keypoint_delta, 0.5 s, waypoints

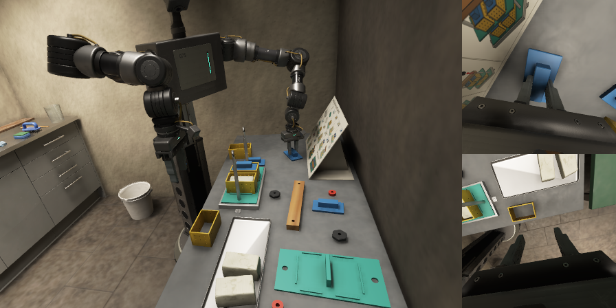R -202 368 671, 0 100 0, -21 0 -98, 60. L 251 659 1283, 0 100 0, -98 0 -21, 25. Base. Camera 1486, -6 44 90, 99 13 0

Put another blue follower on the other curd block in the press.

R500500500 L493473487509501501491501498 B500500500
